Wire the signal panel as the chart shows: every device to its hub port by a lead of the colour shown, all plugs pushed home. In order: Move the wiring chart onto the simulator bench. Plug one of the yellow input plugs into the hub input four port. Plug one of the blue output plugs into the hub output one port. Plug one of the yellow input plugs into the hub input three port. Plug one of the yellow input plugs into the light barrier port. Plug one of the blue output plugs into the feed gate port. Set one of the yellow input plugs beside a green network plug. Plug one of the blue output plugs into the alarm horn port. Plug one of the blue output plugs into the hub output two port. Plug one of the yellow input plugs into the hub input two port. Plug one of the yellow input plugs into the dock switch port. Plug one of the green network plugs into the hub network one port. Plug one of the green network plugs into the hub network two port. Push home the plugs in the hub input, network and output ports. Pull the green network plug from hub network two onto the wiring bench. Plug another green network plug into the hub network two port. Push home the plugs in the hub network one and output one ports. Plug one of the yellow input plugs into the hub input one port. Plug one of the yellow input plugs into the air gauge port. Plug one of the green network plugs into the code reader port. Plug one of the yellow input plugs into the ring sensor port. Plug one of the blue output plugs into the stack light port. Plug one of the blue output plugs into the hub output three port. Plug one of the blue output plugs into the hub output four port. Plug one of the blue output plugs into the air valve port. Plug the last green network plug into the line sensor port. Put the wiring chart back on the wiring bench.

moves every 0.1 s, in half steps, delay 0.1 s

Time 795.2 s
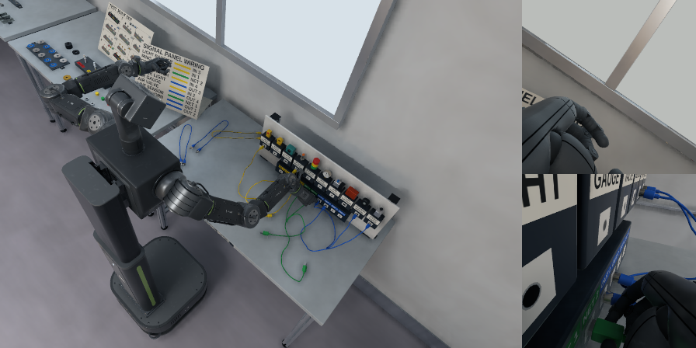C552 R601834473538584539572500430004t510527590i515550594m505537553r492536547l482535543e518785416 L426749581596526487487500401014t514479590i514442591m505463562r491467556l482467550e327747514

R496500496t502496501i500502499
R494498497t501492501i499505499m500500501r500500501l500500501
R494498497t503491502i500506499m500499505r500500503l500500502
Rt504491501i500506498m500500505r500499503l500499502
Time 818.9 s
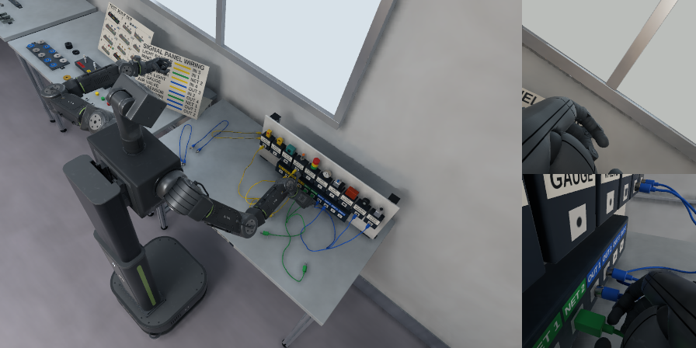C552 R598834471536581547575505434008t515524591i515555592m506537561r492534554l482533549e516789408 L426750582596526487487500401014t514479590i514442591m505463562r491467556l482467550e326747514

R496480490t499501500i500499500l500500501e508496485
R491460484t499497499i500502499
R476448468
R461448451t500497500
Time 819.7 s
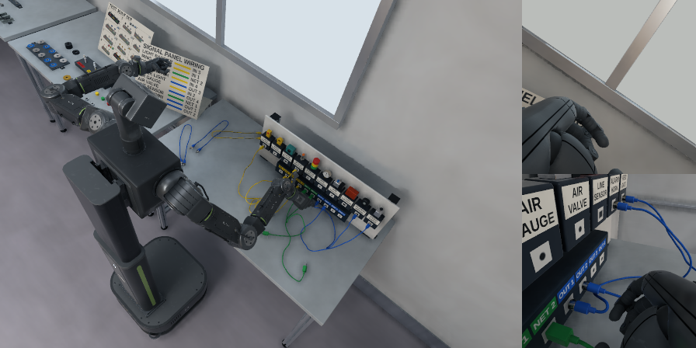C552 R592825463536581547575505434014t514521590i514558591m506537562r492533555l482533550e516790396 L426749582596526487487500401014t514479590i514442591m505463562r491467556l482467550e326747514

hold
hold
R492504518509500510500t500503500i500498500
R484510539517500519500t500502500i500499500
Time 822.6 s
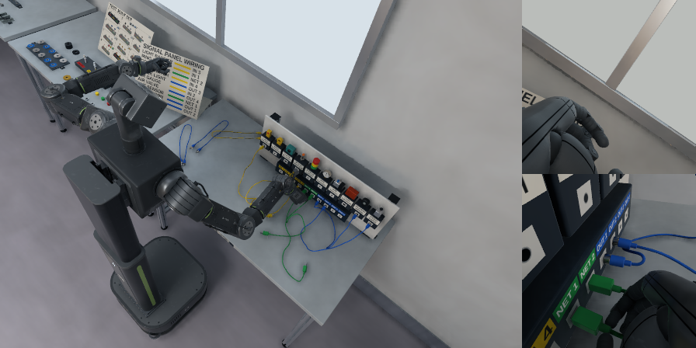C552 R589834477524578558573525436001t514530590i515549592m505537562r492534556l482533550e514791407 L426750582596526487487500401014t514479590i514442591m505463562r491467556l482467550e326747514

Rt500504500
Rt500504500
Rt500504500
Rt501502498i501497499m500500499l500500499
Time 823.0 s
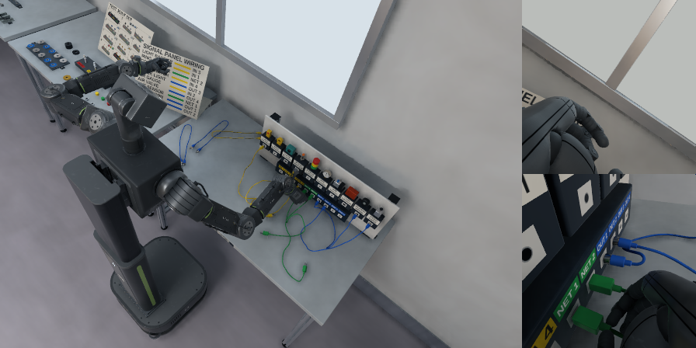C552 R589834477524578558573525436000t514533591i515551591m505537562r492534556l482533550e514791407 L426750582596526487487500401014t514479590i514442591m505463562r491467556l482467550e326747514

Rt501505496i501493497m500500497r500500498l500500498
Rt502508494i502489495l501500498
Rt501508495m500500497r500500497l501500498
Rm500500497l501501498
Rr500500498
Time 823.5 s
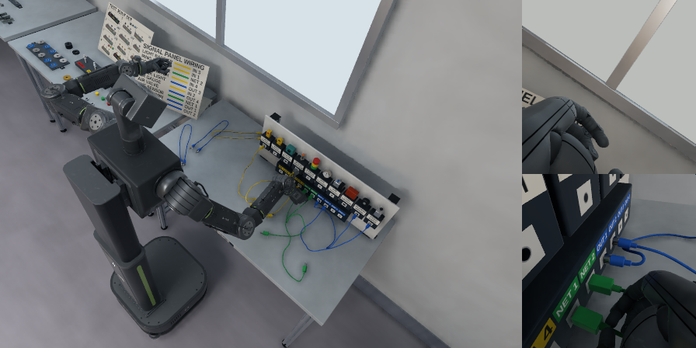C552 R589834477524578558573525436000t515534589i516549591m505537559r492534553l483533548e514791407 L426750582596526487487500401014t514479590i514442591m505463562r491467556l482467550e326747514

Rm500500497r500500498l500500498
Rt501508495r500500498l500500498
hold
Rm500500498r500500498l500500498
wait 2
R501498499m500501498r499501498l500501499
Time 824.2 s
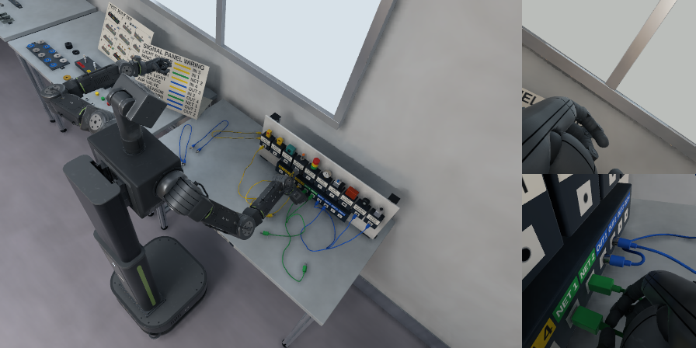C552 R589834477524578558573525436000t515534589i516549591m506537554r492534549l482533544e514791407 L426750582596526487487500401014t514479590i514442591m505463562r491467556l482467550e326747514

R504498499
hold
R506498500
R507498505
R507498507
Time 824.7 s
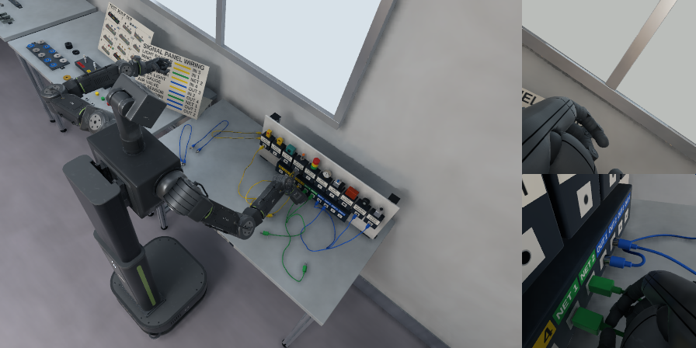C552 R589834477524578558573525436000t514534589i516549591m506538552r491535548l482534543e514791408 L426750582596526487487500401014t514479590i514442591m505463562r491467556l482467550e326747514

R509500510
R509500510
hold
R505500509
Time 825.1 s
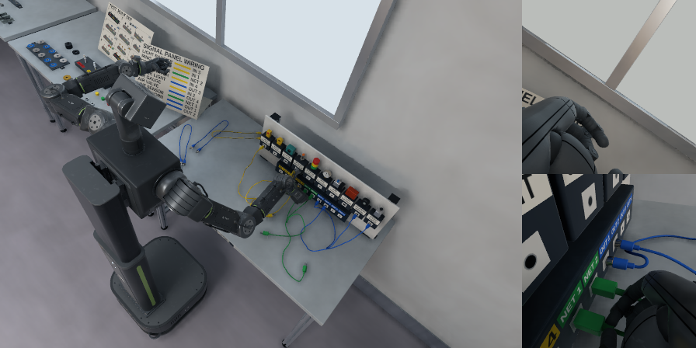C552 R590834477524578558572525436000t514534589i516549591m506538552r491535548l482534543e514791409 L426749582596526487487500401014t514479590i514442591m505463562r491467556l482467550e327747514

hold
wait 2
R503498506t502507497i501492496m500500501r500501500
R501498504t501500500i500497499m500499504r500500502l500500501
R499498501t501493501i500503500m500498507r500499504l500499505
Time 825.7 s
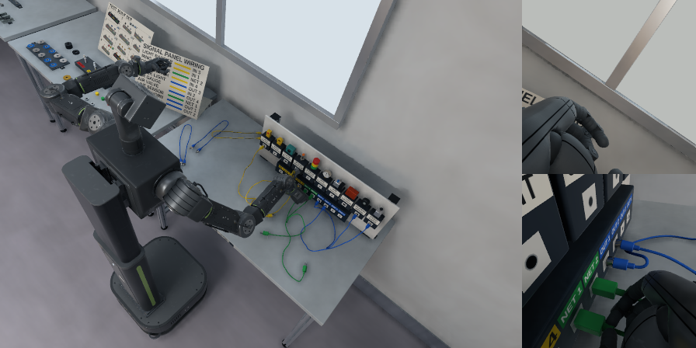C552 R590834478524578558572525436000t514534589i515549591m505538553r491535548l482534543e514790410 L426749582596526487487500401014t514479590i514442591m505463562r491467556l482467550e327747514

R497498500t501490502i499505501m500499506r500499507l500499504e505496493
R496498498t500491502i499505501m500500505e506498492
R496498496i499505502m500501504r500500504l500500501e503498492
Rt500498500r500500503l500500501
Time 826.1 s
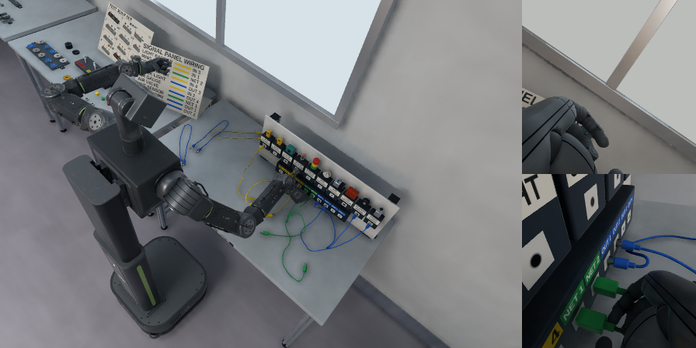C552 R590833478524578558573525436007t514525590i515553591m506536560r491534554l482533547e515790409 L426750582596526487487500401014t514479590i514442591m505463562r491467556l482467550e327747514

R496496493l500500501
R499480487l500500501
R497464479t500497500i500502500l501500501
R484450461
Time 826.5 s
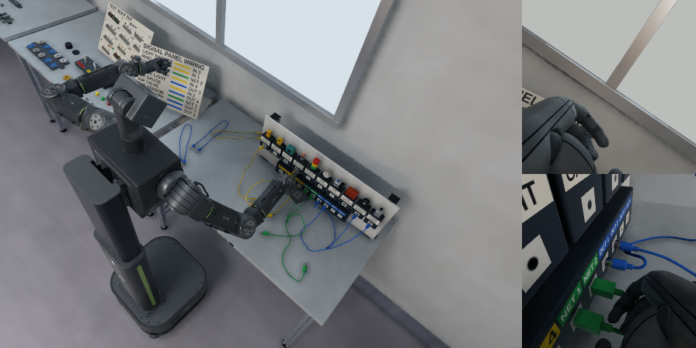C552 R589832477524578558573525436010t514524590i514556592m506537562r491534557l481533549e515790407 L426750582596526487487500401014t514479590i514442591m505463562r491467556l482467550e326747514

R470450446t500497500r500500499
R468462450l500500501
hold
hold
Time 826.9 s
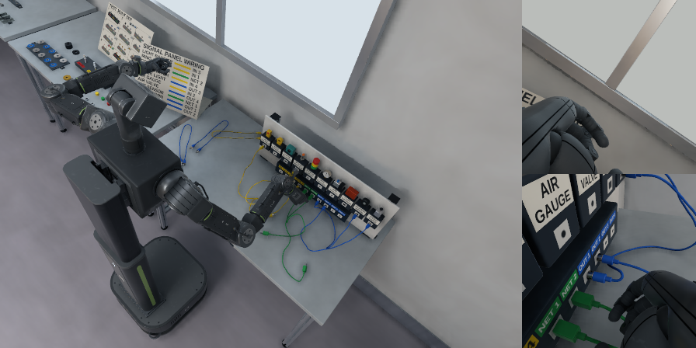C552 R586825470524578558573525436014t514521590i514558592m506537562r492534556l482533549e514792399 L426750582596526487487500401014t514479590i514442591m505463562r491467556l482467550e326747514

R497496494
hold
hold
R523502484499500499500t500502500i500497499
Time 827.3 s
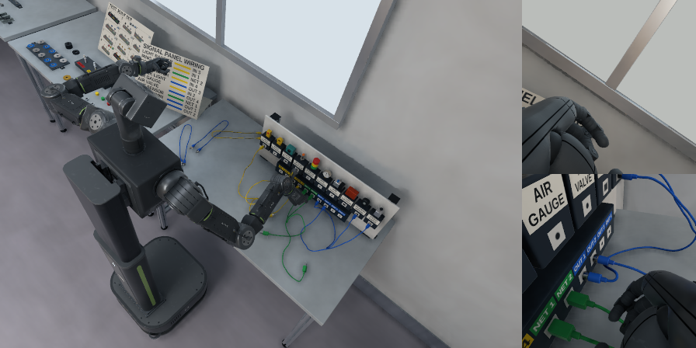C552 R585825470524578558573525436014t514521590i514558592m506537562r492534556l482533550e514792397 L426750582596526487487500401014t514479590i514442591m505463562r491467556l482467550e326747514

R547504471496500496500t500501500i500498499
R570506461495500494500t500505499i501495498m500500498r500500498l500500499
R577508457493500493500t500502500i500499500m500499500r500500499l500499500e530474500
R580510457493500493500t500503499i500497499m500500499
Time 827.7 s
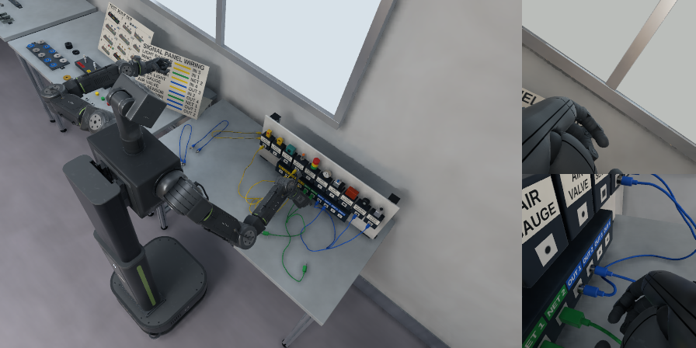C552 R592825466525579556573523436009t514524590i515554591m506537561r492534555l482533549e515791397 L426750582596526487487500401014t514479590i514442591m505463562r491467556l482467550e326747514

R577512463493500493500t500499501i500500501m500500501r500500501
R561514477495500494500t500501500i500498500
R540514493t501505498i501495498m500500499r500501498l501501498
R521510502t500501500i500501500m500500501r500501500l501500500
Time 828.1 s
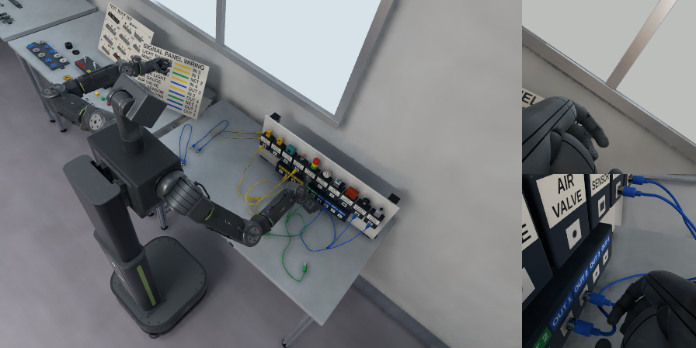C552 R603828461527580554574518435007t514525590i515553591m506537562r492534555l482532550e519787398 L426750582596526487487500401014t514479590i514442591m505463562r491467556l482467550e326747514

Rt500499501m500500501r500500501
R501502501l500500501
hold
hold
R500510500
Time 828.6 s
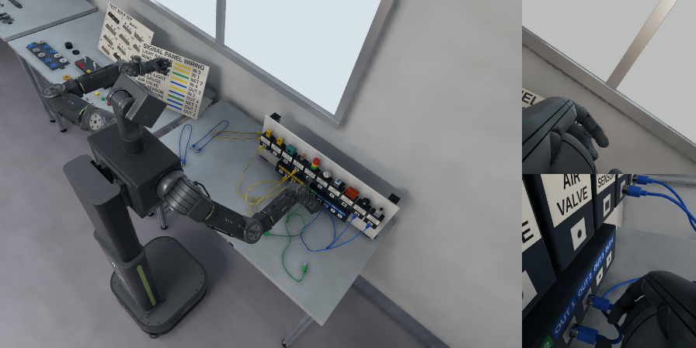C552 R605829462528580553574517435008t514525591i515554591m506537563r492534556l482533550e520786401 L426750582596526487487500401014t514479590i514442591m505463562r491467556l482467550e326747514

R501520501
R501528504
R501530504
R500522503
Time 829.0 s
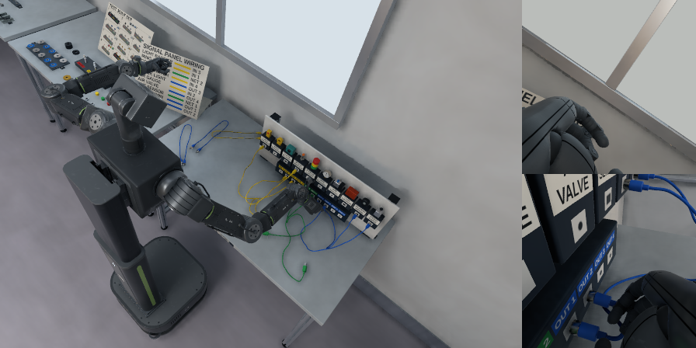C552 R605831462528580553574517435008t514525591i515554591m506537563r492534556l482533550e520786402 L426750582596526487487500401014t514479590i514442591m505463562r491467556l482467550e326747514

hold
Ri500500501
Rt500503500i500498501
Rt500505500i500496501
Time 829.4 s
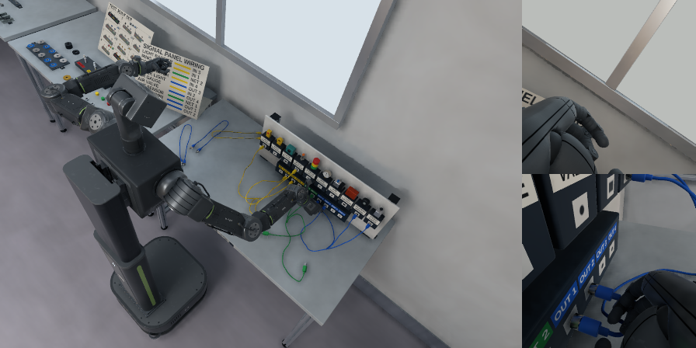C552 R605834463528580553574517435008t514525591i515554591m506537563r492534556l482533550e520786404 L426750582596526487487500401014t514479590i514442591m505463562r491467556l482467550e326747514

Ri500495500
Ri501494500
Ri501494500
Rt500502500i501494500
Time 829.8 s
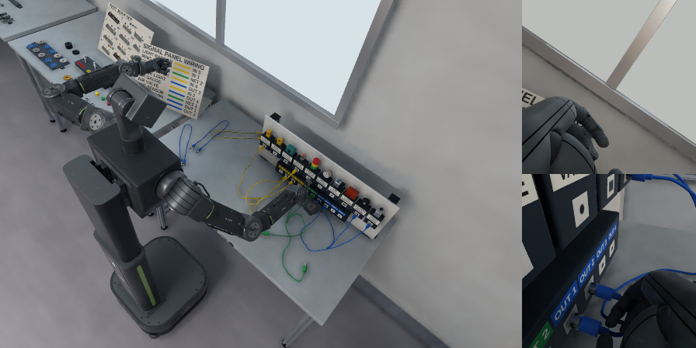C552 R605834463528580553574517435001t514529591i515550592m506537563r492534556l482533550e520786404 L426750582596526487487500401014t514479590i514442591m505463562r491467556l482467550e326747514

Rt500503500i500498499
Rt500503500i500500499
Rt500500499i500497498
Rt501503497i501493497m500500499r500500498l500500499
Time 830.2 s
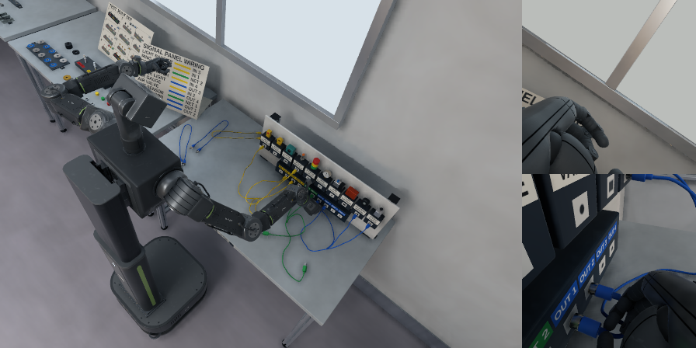C552 R605834463528580553574517435000t514531591i516547592m506537563r492534556l482533550e520786404 L426750582596526487487500401014t514479590i514442591m505463562r491467556l482467550e326747514

Rm500500497l500500498
Rt500504498r500500497
Rm500500497l501500498
Rm500500497r500500498l501501498
Rr500500498
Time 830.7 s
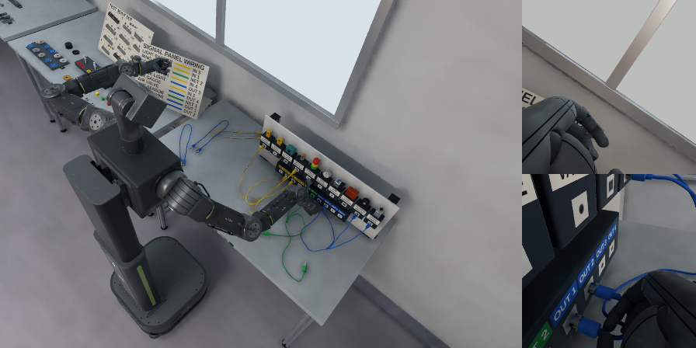C552 R605834463528580553574517435000t515530590i516545592m506537559r492534553l482533547e520786404 L426750582596526487487500401014t514479590i514442591m505463562r491467556l482467550e326747514

Rm500500497r500500498l500500498
hold
Rm500500497r500500498l500500498
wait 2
R501500501m500501499r500501499l500501499
R503500503
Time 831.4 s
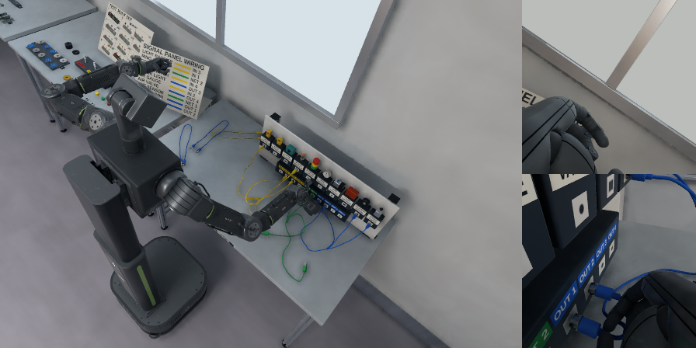C552 R605834463528580553574517435000t515530590i516545592m506537554r492534549l482534544e520786404 L426750582596526487487500401014t514479590i514442591m505463562r491467556l482467550e326747514

R505500506
R505500509t501506497i501493496r500501499
R508498509i502492496
R509498510t502508496i502491495
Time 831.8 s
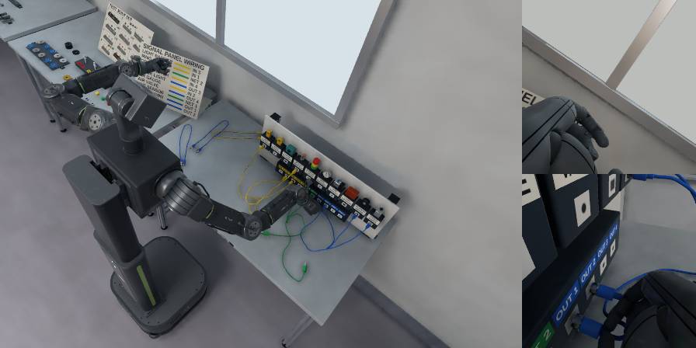C552 R605834463528580553574517435000t514531590i516545592m506538553r492535548l482535544e520786405 L426750582596526487487500401014t514479590i514442591m505463562r491467556l482467550e326747514

Rt502509496i502490494r499501499l500501499
Rt501510495m500500499
R505498512i502489494
hold
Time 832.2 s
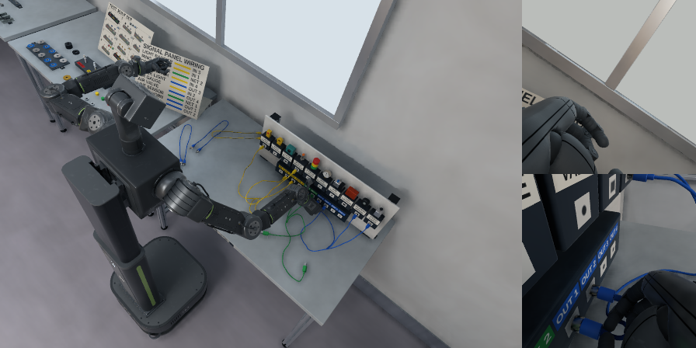C552 R606834463528580553574517435000t514531590i516545592m506538553r491536547l482535543e520785406 L426749581596526487487500401014t514479590i514442591m505463562r491467556l482467550e327747514

hold
R508500512
R506502513
R508502515
R509504516
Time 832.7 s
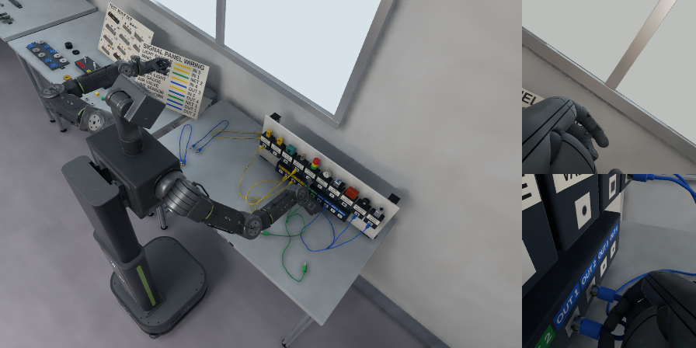C552 R606834463528580553574517435000t514530590i516545592m506538552r491536547l482536543e520785406 L426749581596526487487500401014t514479590i514442591m505463562r491467556l482467550e327747514

hold
hold
hold
hold
R506502513t502509496i502491495m500500501l500499501
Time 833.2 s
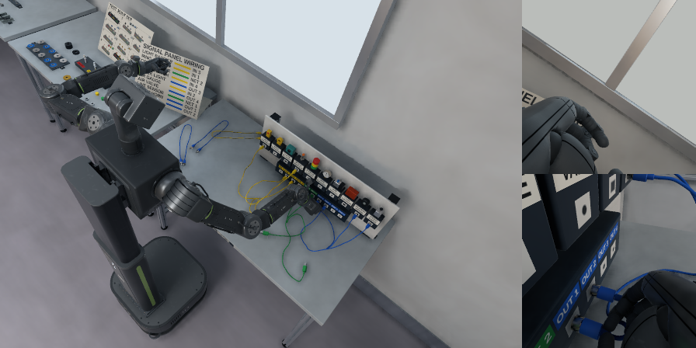C552 R606834463528580553574517435000t514530590i516545591m506538552r491536547l482536543e520785406 L426749581596526487487500401014t514479590i514442591m505463562r491467556l482467550e327747514

R504500510t501503498i500498498m500499504r500499503l500500502
R503500506t501497500i499506500m499498507r501497505l501497504
R499498501t501494501i499509501m499500505r500499504l501497505
R497496497t501493502i499509502m500500504l501498505
R496496493i499509502m500500504r500500502
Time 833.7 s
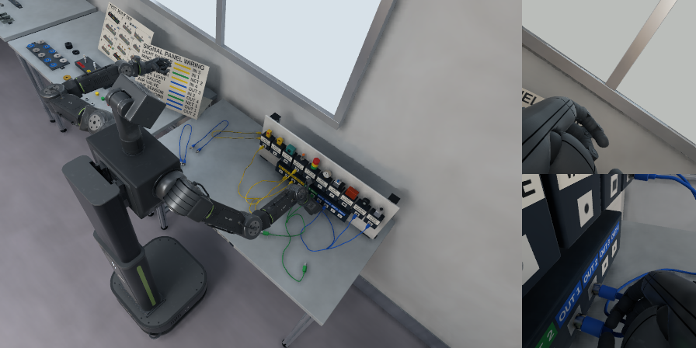C552 R606834464528580553574517435001t514529589i516548590m505536558r492534552l482533547e520786406 L426749582596526487487500401014t514479590i514442591m505463562r491467556l482467550e326747514

Rt500498500i499507501m500500504
R496494493m500501506r500500502
R498478489t499501500r500500502
R494462481t499497500i499505500
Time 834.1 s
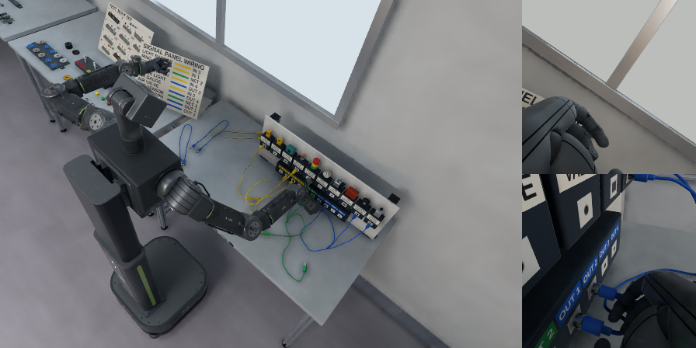C552 R605834463528580553574517435010t515524590i514557592m505536562r492534554l482532550e520786404 L426750582596526487487500401014t514479590i514442591m505463562r491467556l482467550e326747514

R481450464i499502500
R466450450t500497500i500499500m500500498e494506422
R468460453i500498500m500499497
R477476469
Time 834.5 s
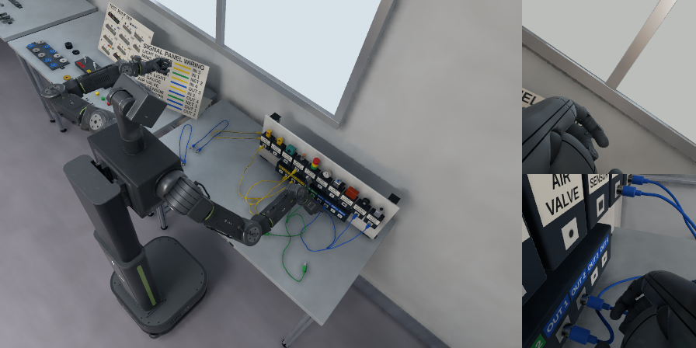C552 R603828459528580553574517435014t514522590i514560592m505537565r492534555l482532550e519787397 L427750582596526487487500401014t514479590i514442591m505463562r491467556l482467550e326747514

hold
hold
hold
hold
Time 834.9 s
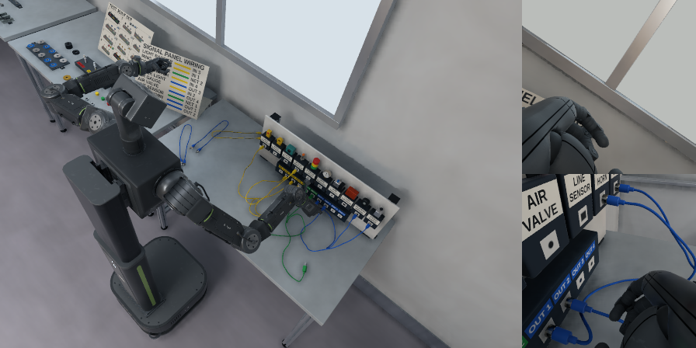C552 R600825455528580553574517435014t514521591i514559592m505536563r492534555l482532550e519787392 L426750582596526487487500401014t514479590i514442591m505463562r491467556l482467550e326747514

R499462496506488492500
R499426493511476485500
R499394493517466480500
R499382493519462480500e512466424
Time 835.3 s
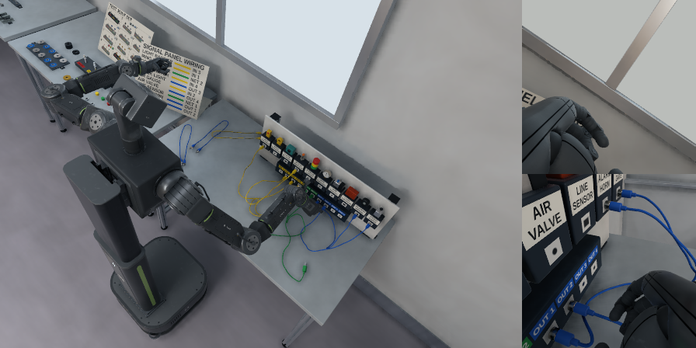C552 R601821455528578556577516438014t514521591i514559592m505536563r492534555l482532550e519787389 L426750582596526487487500401014t514479590i514442591m505463562r491467556l482467550e326747514

R497378494522460480500e514460423
R495376494524460479500e514454423
R483380491525460480500
R474380486526460481500
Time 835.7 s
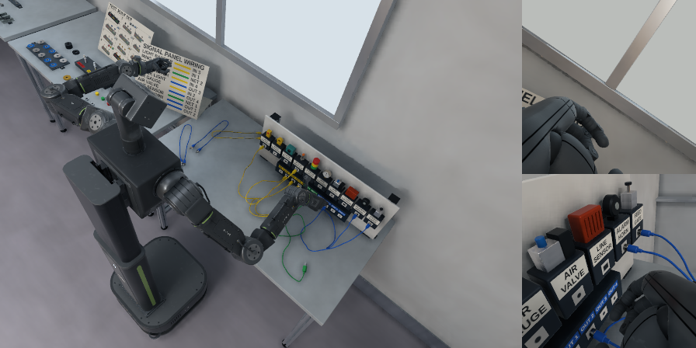C552 R600803455524569569589513456014t514521591i514559592m505536563r492534555l482532550e521781377 L426750582596526487487500401014t514479590i514442591m505463562r491467556l482467550e326747514

R460384482528460483500
R449386479529460484500
R442390477529460487500
R436390477529458487500
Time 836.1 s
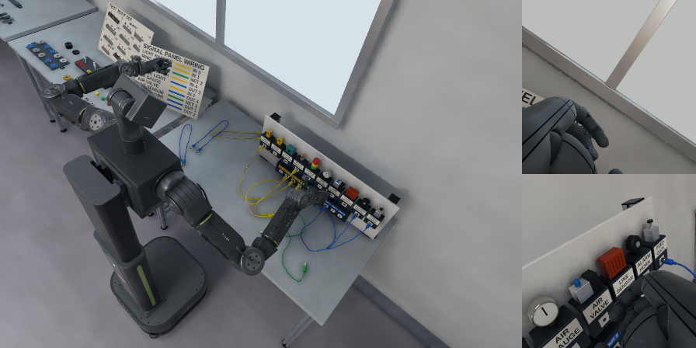C552 R595785453515557581597508477014t514521591i514559592m505536563r492534555l482532550e520774365 L426750582596526487487500401014t514479590i514442591m505463562r491467556l482467550e326747514

R435390476530458489500
R435390476532460490500
R435390476533460495500
R436392477531462496500
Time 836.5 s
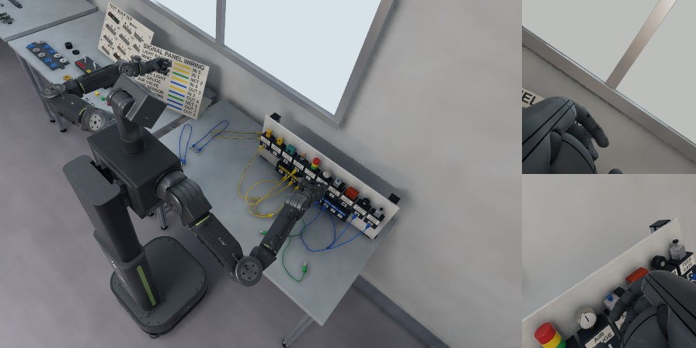C552 R585768450500543590600504499014t514521591i514559592m505536563r492534555l482532550e517765352 L426750582596526487487500401014t514479590i514442591m505463562r491467556l482467550e327747514

R443404479529466496500
R454422482524472497500
R469450487
R483472491
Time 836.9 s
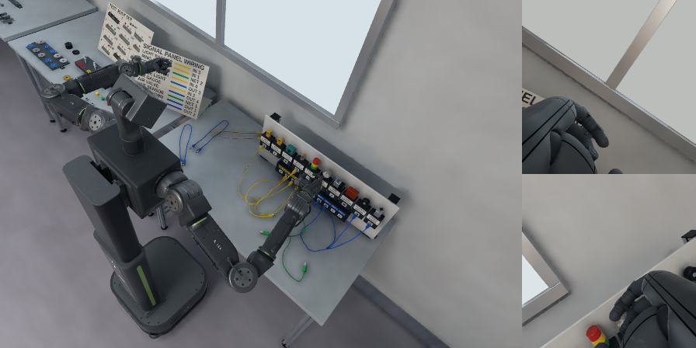C552 R576753448484530594599500517014t514521591i514559592m505536563r492534555l482532550e514762347 L426750582596526487487500401014t514479590i514442591m505463562r491467556l482467550e327747514

R492488494506494500500
hold
hold
hold
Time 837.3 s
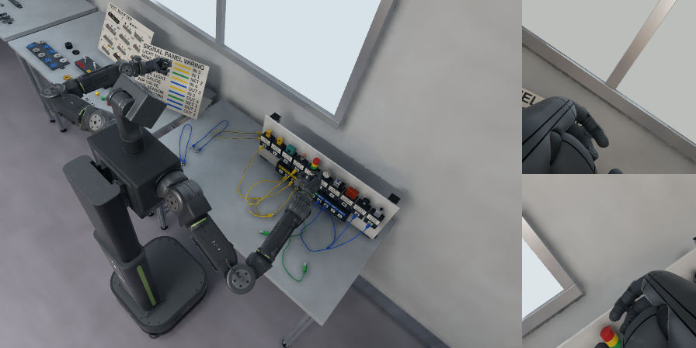C552 R574749447479526594598500522014t514521591i514559592m505536563r492534555l482532550e513763347 L427750582596526487487500401014t514479590i514442591m505463562r491467556l482467550e327747514

hold
B500499500
B503492500
B508478500
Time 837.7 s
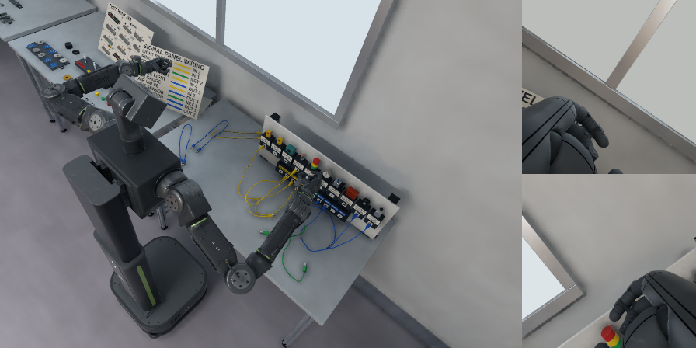C552 R574749447479526594598500522014t514521591i514559592m505536563r492534555l482532550e513763347 L426750582596526487487500401014t514479590i514442591m505463562r491467556l482467550e327747514

B514462501
B518452501
B519448501
R506502497 B518451500
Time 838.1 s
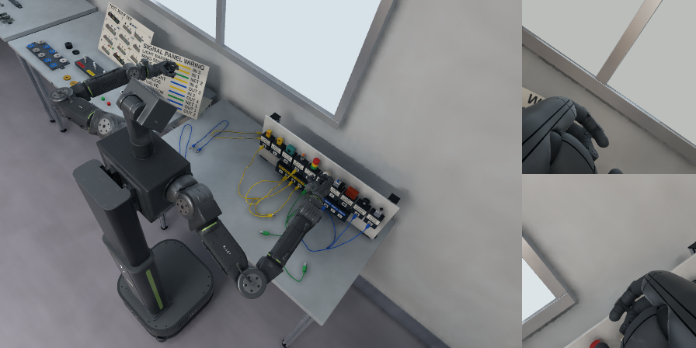C552 R586749442479526594598499522014t514521591i514559592m505536563r492534555l482532550e526764342 L438750577596526487487500401014t514479590i514442591m505463562r491467556l482467550e339747508

B515460500
R487492504499500499500 B510474500
R484492506
hold
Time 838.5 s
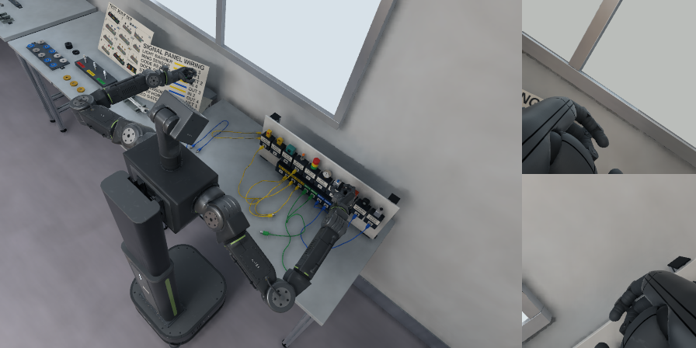C552 R605750434479525594598500522014t514521591i514559592m505536563r492534555l482532550e543763335 L457749569596527488487500401014t514479590i514442591m505463562r491467556l482467550e356747501

R489494502
hold
hold
hold
